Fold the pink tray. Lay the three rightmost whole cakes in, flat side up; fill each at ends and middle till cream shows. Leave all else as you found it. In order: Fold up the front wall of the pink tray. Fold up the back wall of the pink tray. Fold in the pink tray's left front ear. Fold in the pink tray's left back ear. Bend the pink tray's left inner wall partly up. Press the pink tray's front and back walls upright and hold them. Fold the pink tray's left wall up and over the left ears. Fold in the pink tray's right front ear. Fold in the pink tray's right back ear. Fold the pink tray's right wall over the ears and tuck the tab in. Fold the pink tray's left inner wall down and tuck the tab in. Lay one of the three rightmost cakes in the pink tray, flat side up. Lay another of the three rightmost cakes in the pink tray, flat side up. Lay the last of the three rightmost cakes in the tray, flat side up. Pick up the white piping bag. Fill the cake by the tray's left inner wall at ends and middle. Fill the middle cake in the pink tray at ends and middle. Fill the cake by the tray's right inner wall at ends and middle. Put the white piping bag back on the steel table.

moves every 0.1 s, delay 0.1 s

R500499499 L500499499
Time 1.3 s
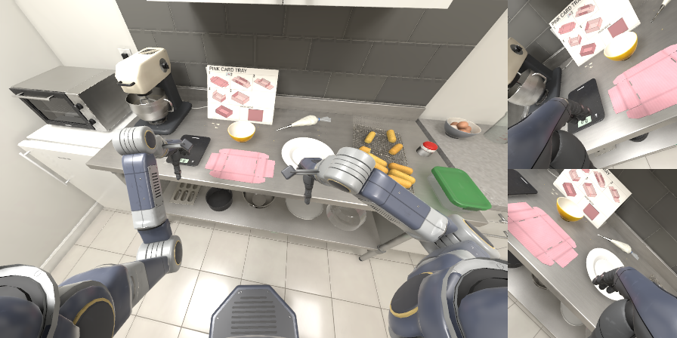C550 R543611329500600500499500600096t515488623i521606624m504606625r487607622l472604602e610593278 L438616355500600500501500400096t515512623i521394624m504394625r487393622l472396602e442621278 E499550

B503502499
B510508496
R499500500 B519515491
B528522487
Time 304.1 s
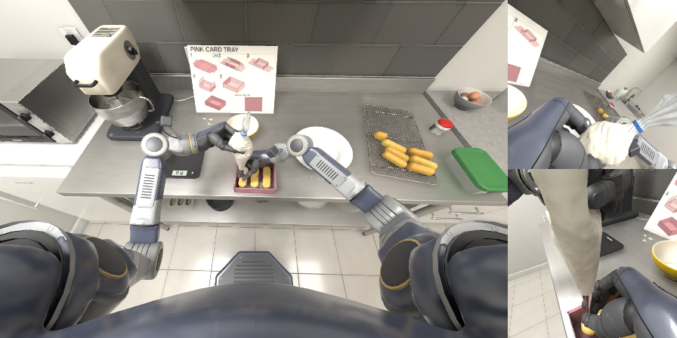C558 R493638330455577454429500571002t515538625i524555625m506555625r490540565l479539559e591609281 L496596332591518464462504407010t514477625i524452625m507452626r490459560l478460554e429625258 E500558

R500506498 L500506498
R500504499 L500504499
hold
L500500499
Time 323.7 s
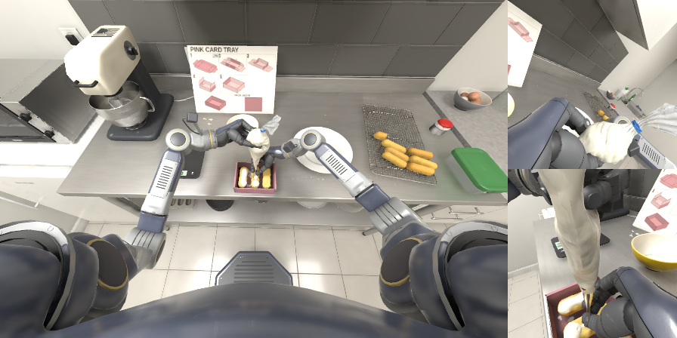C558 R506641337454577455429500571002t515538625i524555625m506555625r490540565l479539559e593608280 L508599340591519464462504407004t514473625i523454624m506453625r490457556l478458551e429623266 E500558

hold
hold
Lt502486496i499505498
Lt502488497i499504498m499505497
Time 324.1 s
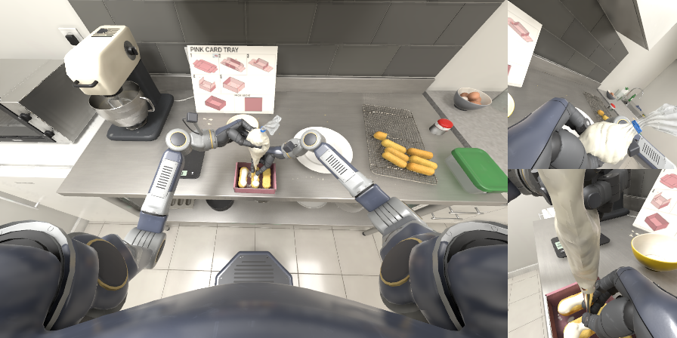C558 R506641337454577455429500571002t515538625i524555625m506555625r490540565l479539559e593608280 L508599340591519464462504407004t514473625i523454624m506453625r490457556l478458551e429623266 E500558

Lt502490498m499504498
Lt502490498i499503499
Lt502490498m500503498l501500501
Lt502490498i500501500r500500501
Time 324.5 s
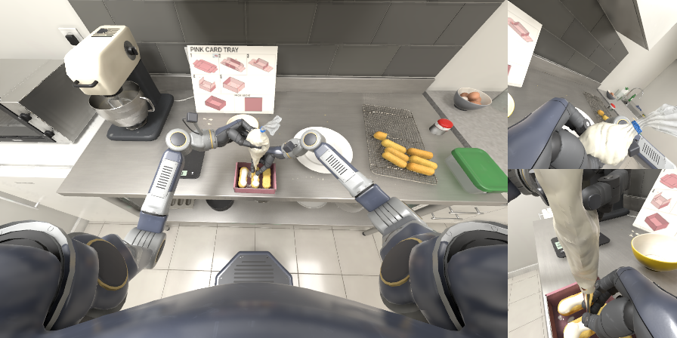C558 R506641337454577455429500571002t515538625i524555625m506555625r490540565l479539559e593608280 L508599340591519464462504407005t513475625i523455624m506453625r490457556l478458551e429623266 E500558

Lt502491498r500501502l501501502
hold
hold
R500498499 L500498499r500500501l500500501
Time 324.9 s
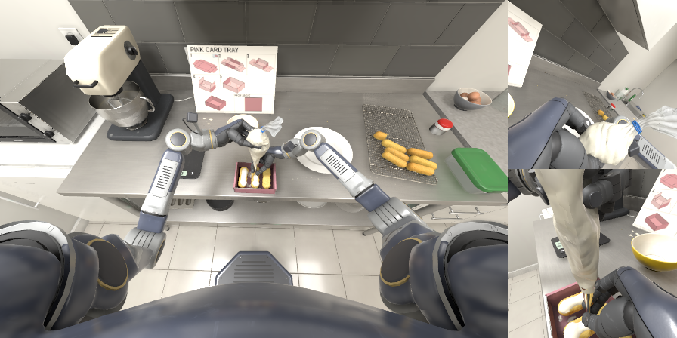C558 R506641337454577455429500571002t515538625i524555625m506555625r490540565l479539559e593608280 L508599340591519464462504407007t514475625i524454624m507453625r490458558l479459553e429623266 E500558

R500496499 L500496499
R500492499 L500492499t502491498r500500501
R500488499 L500488499e493496507
R500484502 L500484501
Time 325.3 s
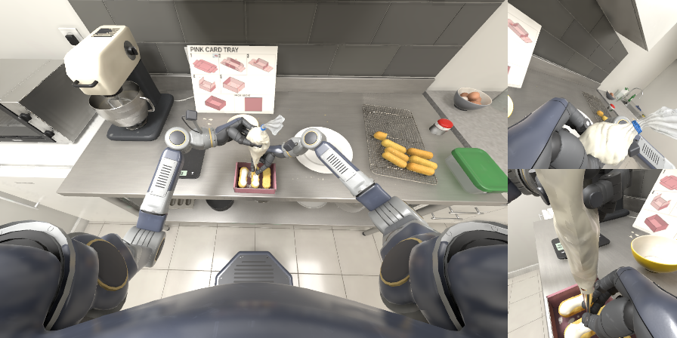C558 R506639337454577455429500571002t515538625i524555625m506555625r490540565l479539559e594608280 L508596340591519464462504407007t514475625i524454624m507453625r490458559l478459554e429622266 E500558

R500483506 L500483505m499503499
R500489512 L500489512
R501497517e497490516 L500497518l500501501
R501503514 L501503514
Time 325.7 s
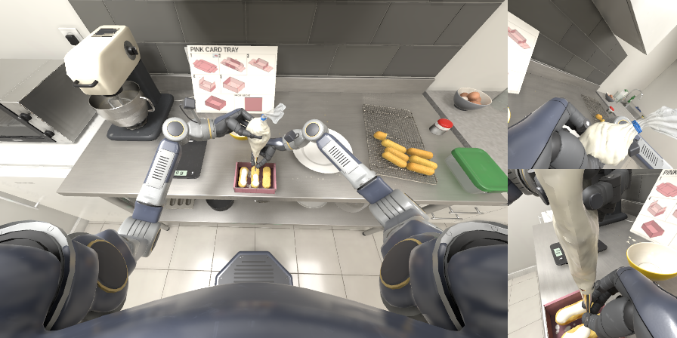C558 R506633342454577455429500571002t515538625i524555625m506555625r490540565l479539559e594605284 L508591344591519463462504407007t514475625i524454624m506452626r490458560l478459554e426619272 E500558

R500507507 L500507507
R500508501 L500508501
R500508498 L500508498
R500509498 L500509498
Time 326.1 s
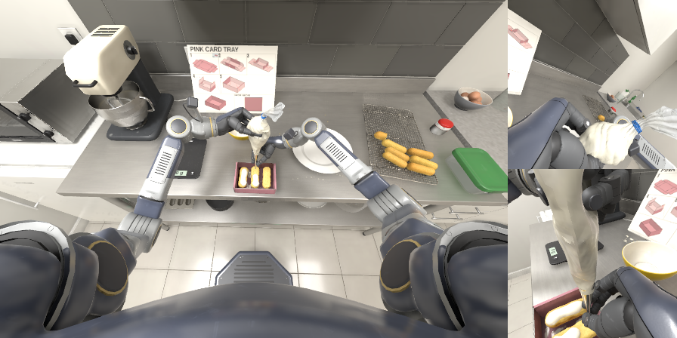C558 R506636345454576454429500571002t515538625i524555625m506555625r490540565l479539559e593604286 L509594347591519463462504408007t514475625i524454624m506452626r490458560l478460555e426618274 E500558

R500510499 L500510499
R500508499 L500508499
R500505499 L499505499
R500502499
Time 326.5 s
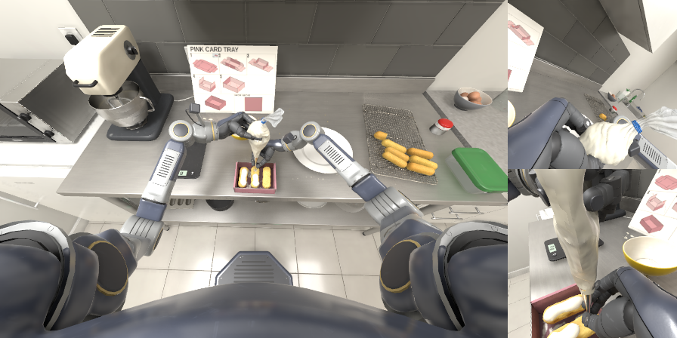C558 R506640345454576455429500571002t515538625i524555625m506555625r490540565l479539559e592605286 L509598347591519464462504407007t514475625i524454624m506452626r490458560l478460555e427619273 E500558

hold
hold
Lt502485497i498505498m499506497r500500501
Lt503475493i497509496m499511494r499500500
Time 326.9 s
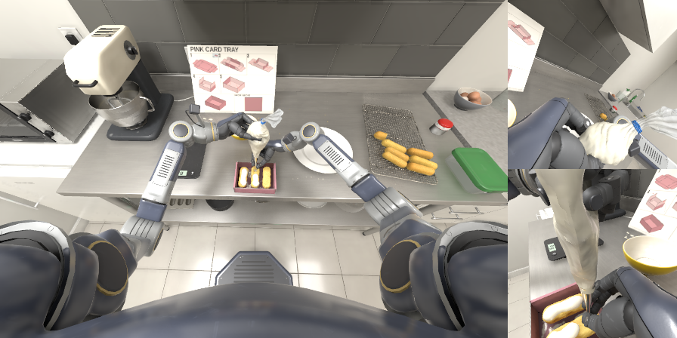C558 R506641345454576455429500571002t515538625i524555625m506555625r490540565l479539559e591605286 L508598347591519464462504407007t514475625i524454624m506452626r490458560l478460555e427620273 E500558

Lt504466488i495513494m498515491r500500498l501499498
hold
Lr500499497l501499498
Ll500499498
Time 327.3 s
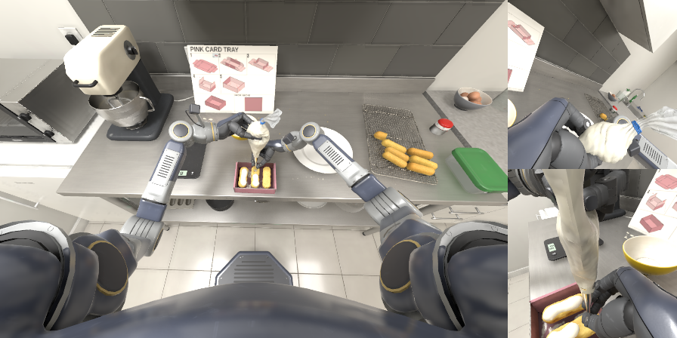C558 R506641345454576455429500571002t515538625i524555625m506555625r490540565l479539559e591605286 L508598347591519464462504407000t514470624i523456624m506455625r490458558l479459553e427620273 E500558

Lm498512492
Lr500499499
Lt504474490i496510495m498511493
Lt503478492i497508496m499509494
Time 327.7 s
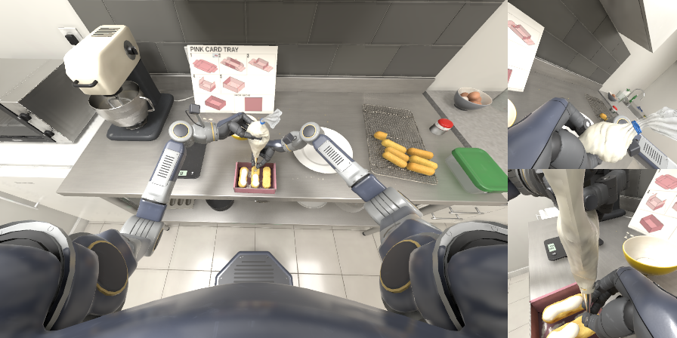C558 R506641345454577455429500571002t515538625i524555625m506555625r490540565l479539559e591605286 L508598347591519464462504407000t514470624i523456624m506455625r490457557l478458551e427620273 E500558

Lt503482494i498507497m499507495r500500499
Lt503484495i498506497m499506496
Lt503485496i497504498
Lt503485496m501505497
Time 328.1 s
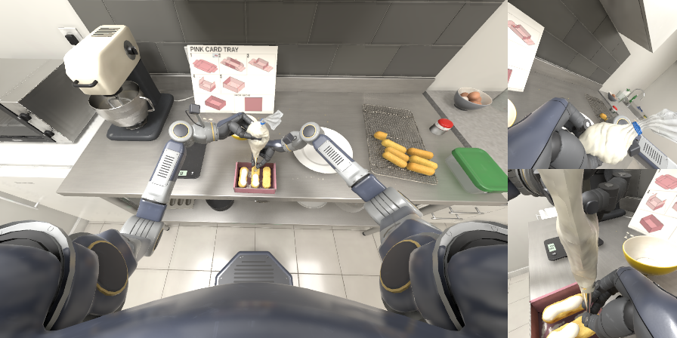C558 R506641345454577455429500571002t515538625i524555625m506555625r490540565l479539559e591605286 L508598347591519464462504407002t514472624i523456624m504455624r490457556l478458551e427620273 E500558

Lt503485497i499503499m501505498
Lt502486497m501504498
hold
Lt502486497
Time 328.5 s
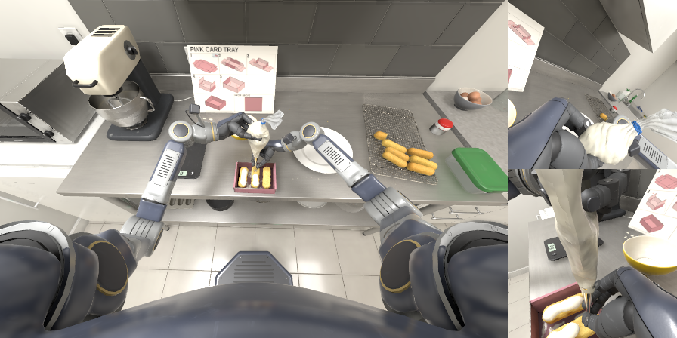C558 R506641345454577455429500571002t515538625i524555625m506555625r490540565l479539559e591605286 L508598347591519464462504407004t514473625i524455624m506454625r490457556l478458551e427620273 E500558

hold
hold
Lt502487497i498503499
hold
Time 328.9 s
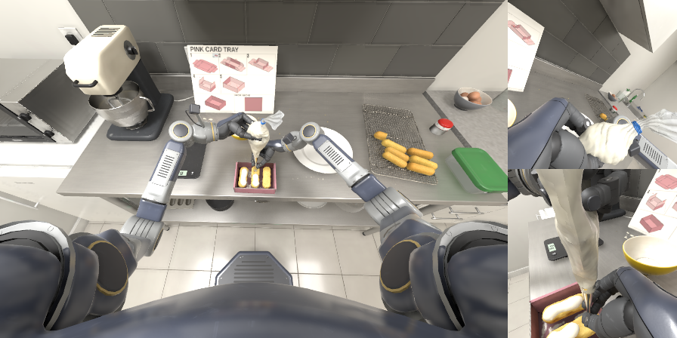C558 R506641345454576455429500571002t515538625i524555625m506555625r490540565l479539559e591605286 L508598347591519464462504407004t514474625i524455624m506454625r490457556l478458551e427620273 E500558

hold
hold
hold
hold
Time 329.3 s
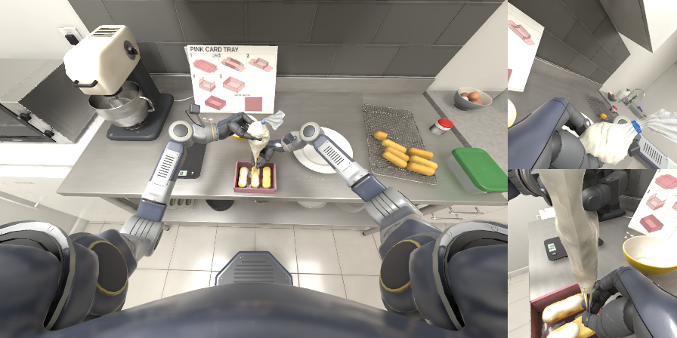C558 R506641345454577455429500571002t515538625i524555625m506555625r490540565l479539559e591605286 L508598347591519464462504407005t514473625i523454624m506454625r490457556l478458551e427620273 E500558

hold
hold
hold
hold
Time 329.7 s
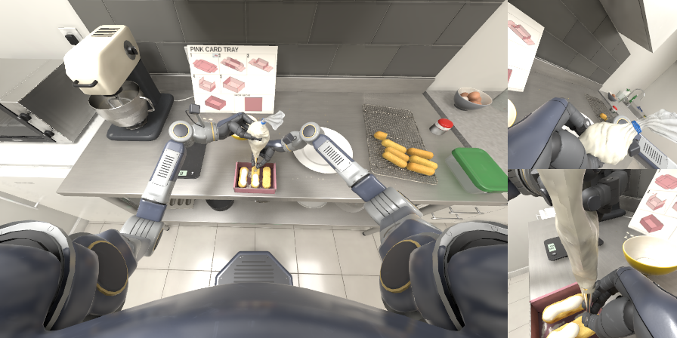C558 R506641345454577455429500571002t515538625i524555625m506555625r490540565l479539559e591605286 L508598347591519464462504407005t514473625i523454624m506454625r490457556l478458551e427620273 E500558

hold
hold
hold
hold
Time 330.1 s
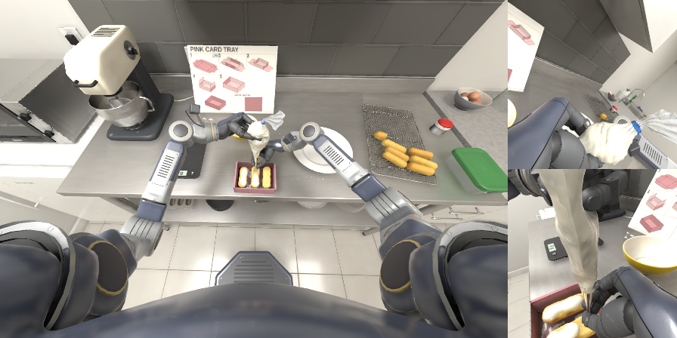C558 R506641345454577455429500571002t515538625i524555625m506555625r490540565l479539559e591605286 L508598347591519464462504407005t514473625i523454624m506454625r490457556l478458551e427620273 E500558

hold
hold
hold
hold
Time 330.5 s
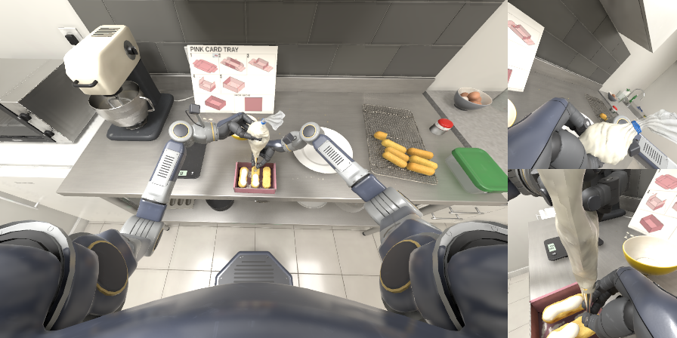C558 R506641345454577455429500571002t515538625i524555625m506555625r490540565l479539559e591605286 L508598347591519464462504407005t514473625i523454624m506454625r490457556l478458551e427620273 E500558

hold
hold
hold
hold
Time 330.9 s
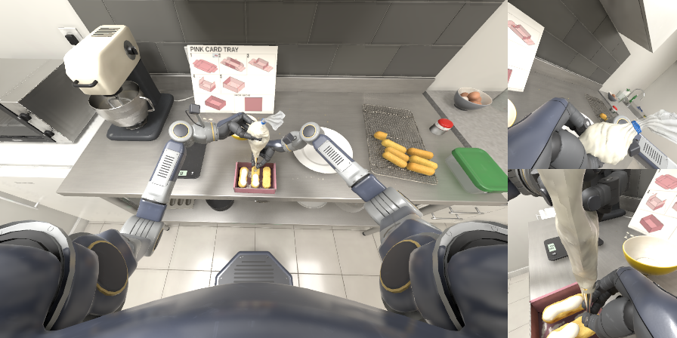C558 R506641345454577455429500571002t515538625i524555625m506555625r490540565l479539559e591605286 L508598347591519464462504407005t514473625i523454624m506454625r490457556l478458551e427620273 E500558

hold
hold
hold
hold
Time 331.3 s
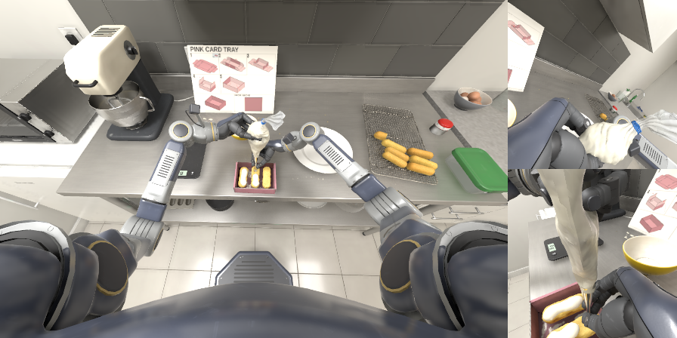C558 R506641345454577455429500571002t515538625i524555625m506555625r490540565l479539559e591605286 L508598347591519464462504407005t514473625i523454624m506454625r490457556l478458551e427620273 E500558

hold
hold
hold
hold
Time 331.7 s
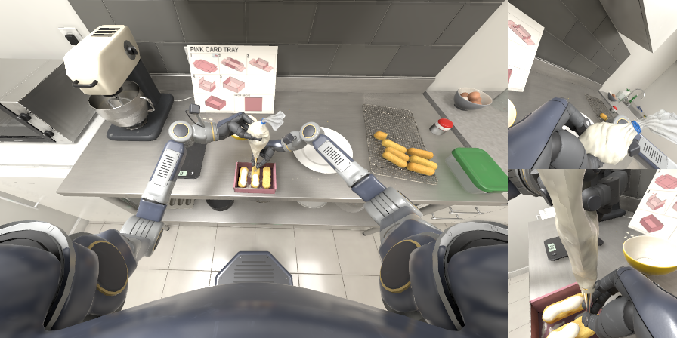C558 R506641345454577455429500571002t515538625i524555625m506555625r490540565l479539559e591605286 L508598347591519464462504407005t514473625i523454624m506454625r490457556l478458551e427620273 E500558

hold
hold
hold
Lt502485496i499505498
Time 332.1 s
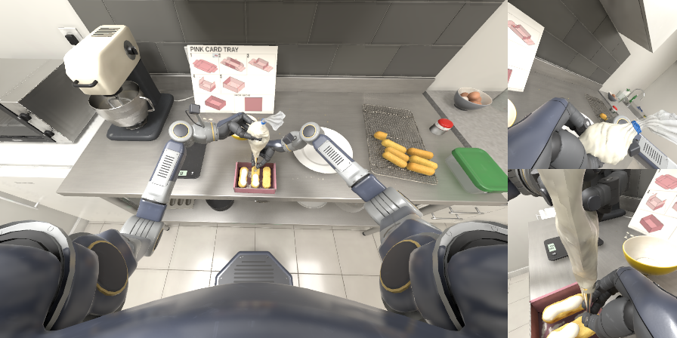C558 R506641345454577455429500571002t515538625i524555625m506555625r490540565l479539559e591605286 L508598347591519464462504407005t514473625i523454624m506454625r490457556l478458551e427620273 E500558

Lm500506497
hold
hold
hold
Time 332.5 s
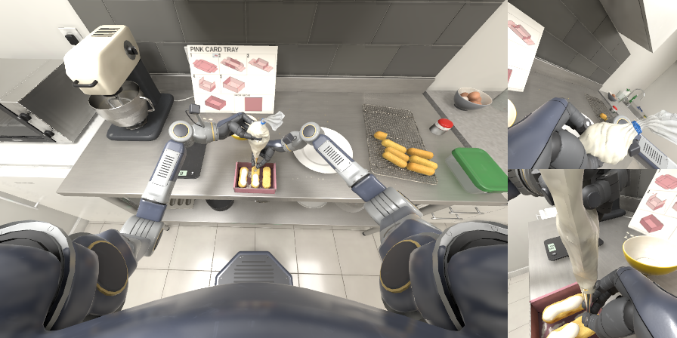C558 R506641345454576455429500571002t515538625i524555625m506555625r490540565l479539559e591605286 L508598347591519464462504407004t514473624i524454624m507454625r490457556l478458551e427620273 E500558

hold
hold
hold
hold
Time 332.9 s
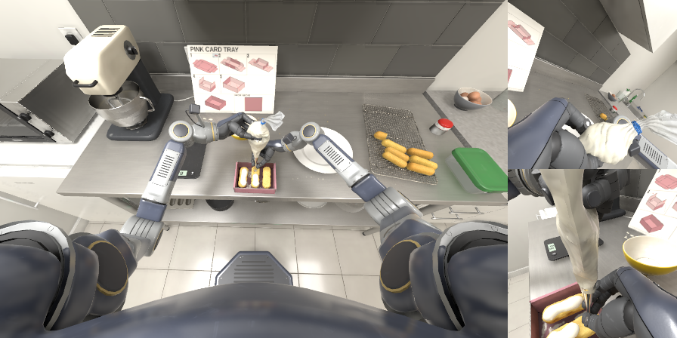C558 R506641345454576455429500571002t515538625i524555625m506555625r490540565l479539559e591605286 L508598347591519464462504407004t514473624i524454624m508454625r490457556l478458551e427620273 E500558

hold
hold
hold
hold
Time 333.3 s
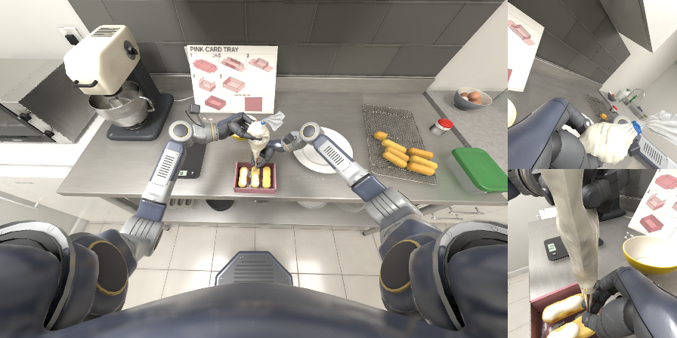C558 R506641345454576455429500571002t515538625i524555625m506555625r490540565l479539559e591605286 L508598347591519464462504407004t514473624i524454624m508454625r490457556l478458551e427620273 E500558

hold
hold
hold
hold
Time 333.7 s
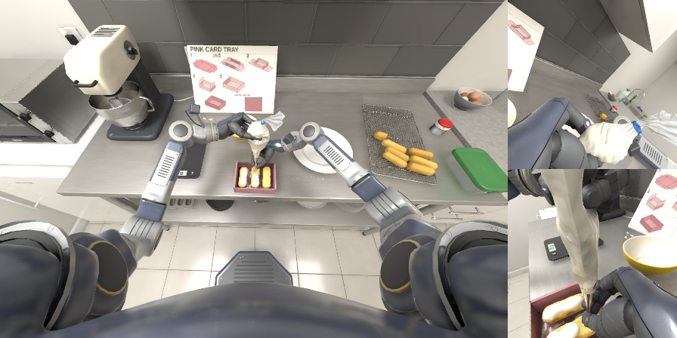C558 R506641345454576455429500571002t515538625i524555625m506555625r490540565l479539559e591605286 L508598347591519464462504407004t514473624i524454624m508454625r490457556l478458551e427620273 E500558

hold
hold
Lt502484496i497505498m498506496
hold
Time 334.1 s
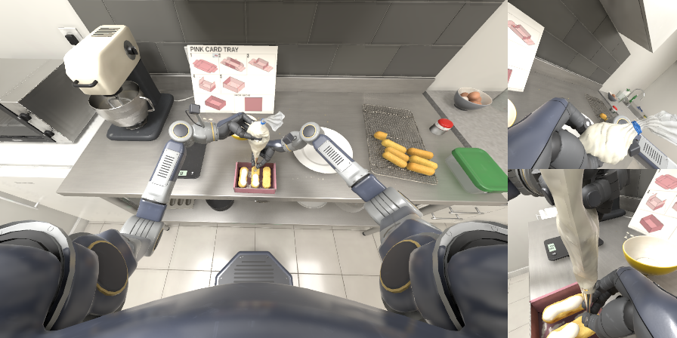C558 R506641345454577455429500571002t515538625i524555625m506555625r490540565l479539559e591605286 L508598347591519464462504407004t514473624i524454624m508454625r490457556l478458551e427620273 E500558

hold
hold
hold
hold
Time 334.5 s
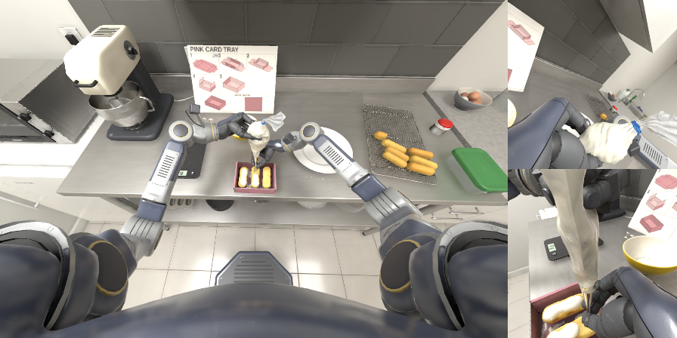C558 R506641345454576455429500571002t515538625i524555625m506555625r490540565l479539559e591605286 L508598347591519464462504407003t514472624i523454624m507454625r490457556l478458551e427620273 E500558

hold
hold
hold
hold
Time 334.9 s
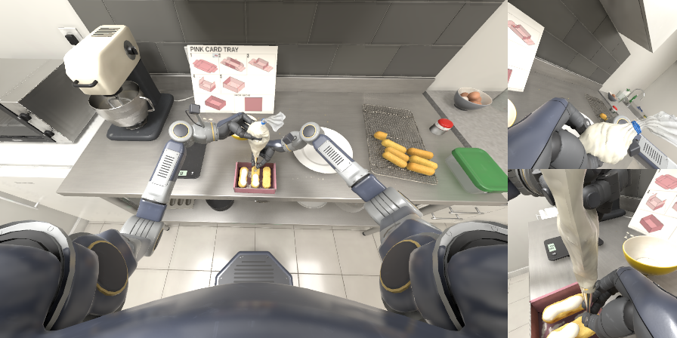C558 R506641345454577455429500571002t515538625i524555625m506555625r490540565l479539559e591605286 L508598347591519464462504407003t514472624i523454624m507454625r490457556l478458551e427620273 E500558

hold
hold
hold
hold
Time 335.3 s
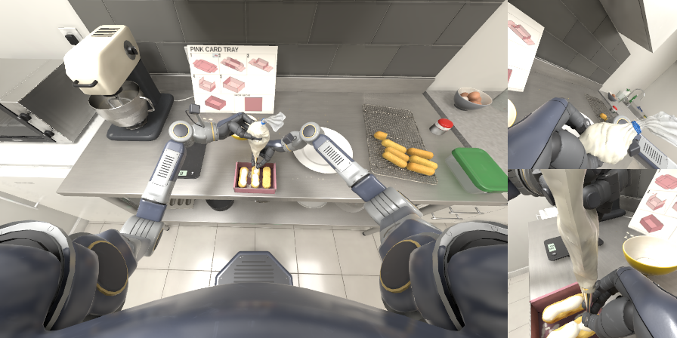C558 R506641345454577455429500571002t515538625i524555625m506555625r490540565l479539559e591605286 L508598347591519464462504407003t514472624i523454624m507454625r490457556l478458551e427620273 E500558

hold
hold
hold
hold
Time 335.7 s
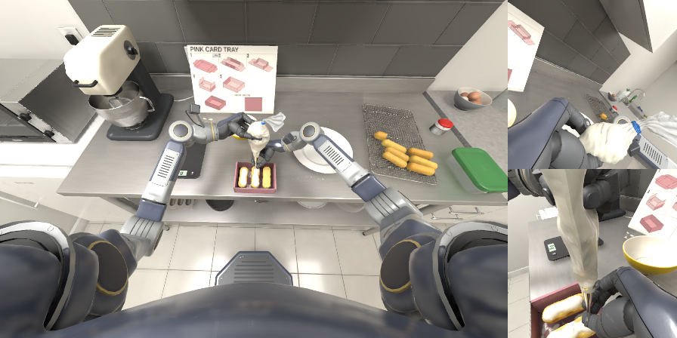C558 R506641345454576455429500571002t515538625i524555625m506555625r490540565l479539559e591605286 L508598347591519464462504407003t514472624i523454624m507454625r490457556l478458551e427620273 E500558

Lt502485496m498506497
Lt502488497i499504498m498505498
Lt502489498m499504498
Lt502491498i500503499
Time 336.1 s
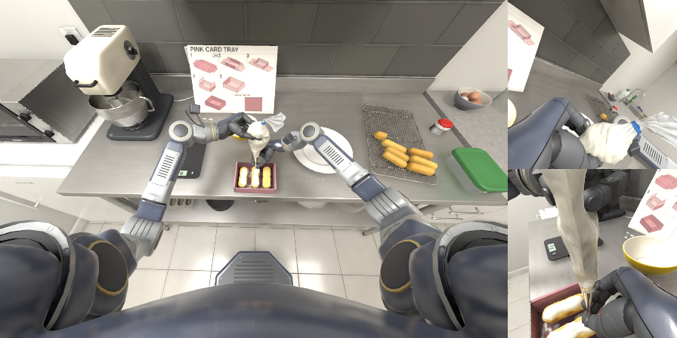C558 R506641345454577455429500571002t515538625i524555625m506555625r490540565l479539559e591605286 L508598347591519464462504407004t514472624i523454624m506453625r490457556l478458551e427620273 E500558

Lt502491498m500504498r500500501
Lm500503498l500500501
Lt502491498i499502499r500501502
Ll501501502
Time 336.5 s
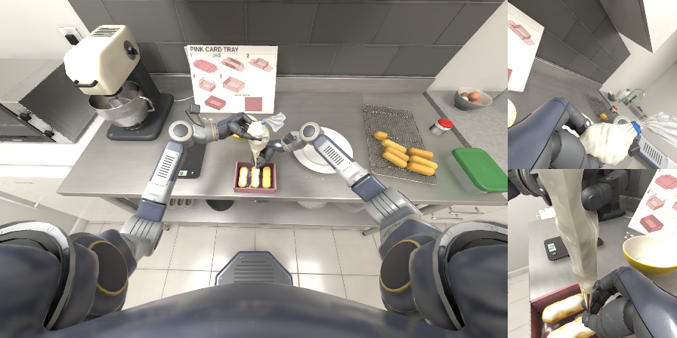C558 R506641345454576455429500571002t515538625i524555625m506555625r490540565l479539559e591605286 L508598347591519464462504407005t514474625i524454624m506453625r490457557l478458552e427620273 E500558

Lr500501502
R500499499 Lt502491499m499503499
R500497499 L500497499l500500501
R500493499 L500493499i500501500
